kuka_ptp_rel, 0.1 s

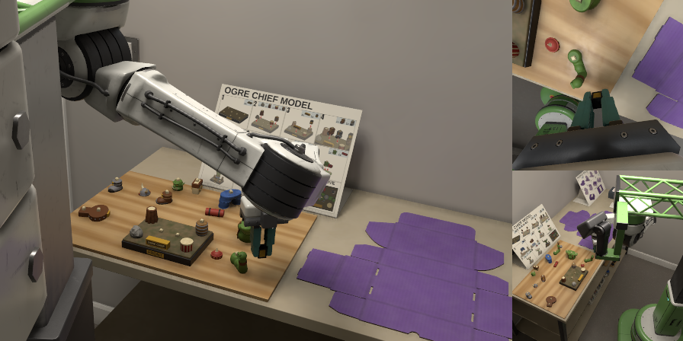R joints 122 74 -114 110 -114 75 -19, 489 -314 930, 0 0 -100, 25 -97 0, 19. Torso joints 572. Base. Camera -626 -253 1651, 90 -3 -43, 0 -100 7

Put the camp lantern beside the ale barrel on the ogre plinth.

PTP_REL {A1 -1.30, A2 -0.77, A3 1.01, A4 1.01, A5 -0.38, A6 1.86, A7 4.14}
GRIP(14.7)
